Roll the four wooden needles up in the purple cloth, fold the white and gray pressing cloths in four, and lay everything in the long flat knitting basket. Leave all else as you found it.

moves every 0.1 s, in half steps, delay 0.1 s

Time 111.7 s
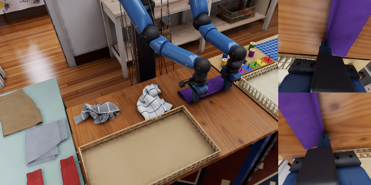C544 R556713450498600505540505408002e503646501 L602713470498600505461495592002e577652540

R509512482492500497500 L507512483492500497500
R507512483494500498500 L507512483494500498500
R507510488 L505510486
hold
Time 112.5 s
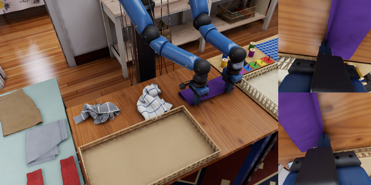C544 R557715448500600500540500408002e503645501 L603715467500600500461500592002e577652540

R504508495
hold
hold
hold
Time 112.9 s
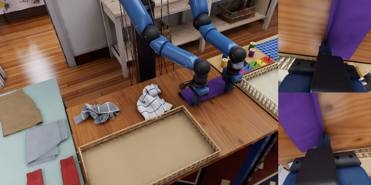C544 R557715447500600500540500408002e503645501 L603715467500600500461500592002e577652540

R504508495 L501508496
R504510495500500500510 L501510496500500500510
R504508495500500500507 L502508494500500500506
R504508495
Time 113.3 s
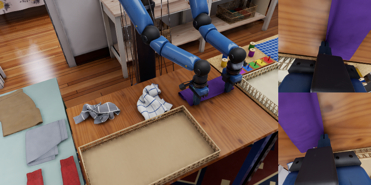C544 R557715447500600500540500408004e503645501 L603715467500600500461500592002e577652540

hold
hold
R505504496500500500497
hold
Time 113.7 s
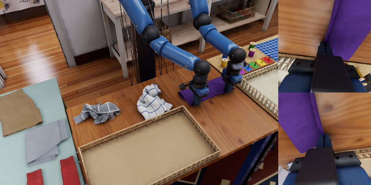C544 R557715447500600500540500408002e503645501 L603715467500600500461500592007e578652539

R504506495500500500506
L502506497
hold
hold
hold
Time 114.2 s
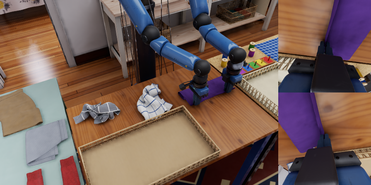C544 R557716447500600500540500408006e503645501 L603715467500600500461500592007e578652540

R504506495500500500507 L501504496500500500506
hold
L501506496
hold
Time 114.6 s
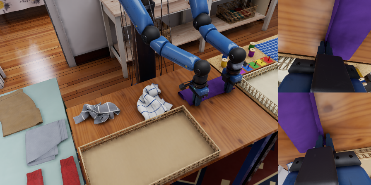C544 R557716447500600500540500408013e503645501 L603715467500600500461500592013e577652540

R502506497500500500507 L501506496500500500506
hold
R505508494 L502506494498500499500
R509506484492500497500 L506506485492500497500
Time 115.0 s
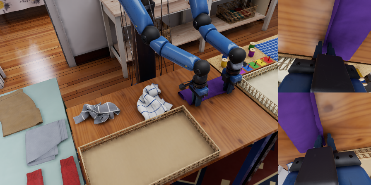C544 R557716447500600499540499408020e503645501 L603716467501600498461502592019e577652540

R512506477486500495504 L511506476488500493504
R513506472485500494500 L512504474485500494500
R514502471483498493513 L512502474485500494513
R510494480486498495500 L510494480488500493500
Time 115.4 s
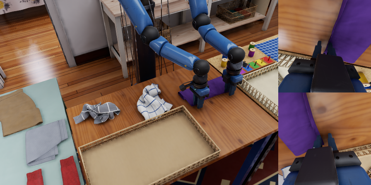C544 R559715442505599488540487409037e502647502 L605715463505599489461513591036e577653542

R506484489491500496513 L505482486489500494514
R506472492491500496500 L503472492491500496500
R504468495492500497512 L501468496494500498512
R501468508503500502500 L494468505503500502500
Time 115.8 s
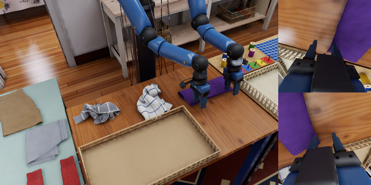C544 R560709441508598481539480410062e500649505 L605709461508598482461520590062e576655544

R499472522512500507511 L485472516512500507511
R499476539517500507500 L474476528517500507500
R497476558518500506512 L462476541517500507512
R494476575517500507500 L450476555517500507500
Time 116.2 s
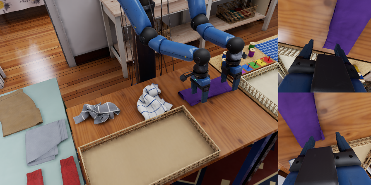C544 R559702450503600492540491409085e500650507 L600702468503600492461509591085e574656545

R493478580517500507500 L446476560517500507500
R496486549 L466486539
R499500514 L489500512504500501500
hold
